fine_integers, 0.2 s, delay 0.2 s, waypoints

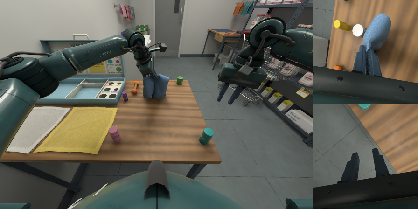R 421 -259 159, -2 5 -100, 41 91 4, 28. L 613 10 156, 40 -34 -85, -90 0 -43, 5. Base. Head 0 42. Camera 113 0 409, 74 0 -67, 0 -100 0
42075,-25875,15882,-6545,-30377,-686,2825,61328,1045,15562,-20068,21703,-8301,472,0,0,0,17,7321

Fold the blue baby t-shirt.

42072,-25883,15853,-6548,-30376,-685,2825,58343,1034,13369,-20096,21712,-8296,0,29,23,-5,21,7322
